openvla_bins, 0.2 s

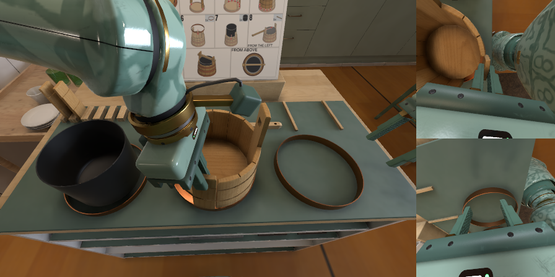R 385 21 378, -33 60 73, 4 78 -62, 60. L -11 65 281, 25 67 70, -20 74 -64, 9. Base. Camera 412, 0 -62 -78

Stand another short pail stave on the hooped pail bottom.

128 128 128 128 128 128 139 129 126 133 128 128 128 1 128 128 128
